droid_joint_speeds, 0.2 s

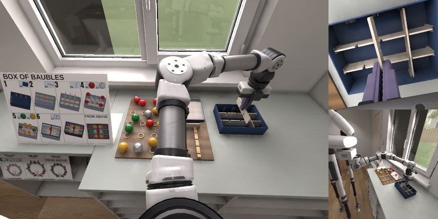R joints -21 106 97 80 73 86 -71, 799 -191 105, 0 1 -100, 24 -97 -1, 2. Torso joints 546. Base. Head 16 45. Camera 248 22 560, 68 20 -71, 28 -96 0

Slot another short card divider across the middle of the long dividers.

[0.02, -0.06, 0.03, -0.02, 0.03, -0.05, -0.01, 0.96, 0.000, 0.000, 0.000, 0.00, 0.00, 0.00]
